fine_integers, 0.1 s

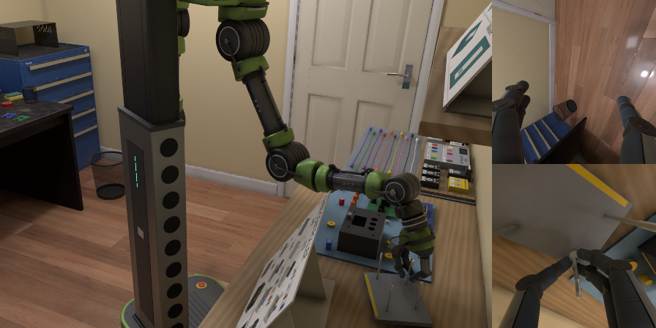R 204 -804 897, 11 4 -99, 13 99 6, 2, tips 0 -11 145, 12 13 146, -12 5 145. L 217 647 766, 54 41 -74, -62 -40 -67, 126, tips 0 75 145, 12 -74 147, -12 -74 147. Base. Camera -723 -1295 1620, 56 72 -41, 80 -60 3
20378,-80448,89705,2037,30224,774,250,0,-1088,14482,1151,1273,14636,-1152,471,14532,21691,64690,76606,-21515,11499,-3936,12610,0,7516,14544,1151,-7407,14654,-1151,-7406,14654,0,0,0

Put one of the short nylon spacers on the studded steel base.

20429,-80427,88410,2042,30221,729,0,0,-888,14382,1151,973,14536,-1151,461,14535,21692,64690,76602,-21505,11493,-3939,12610,0,7519,14542,1151,-7410,14652,-1152,-7410,14652,7,7,1
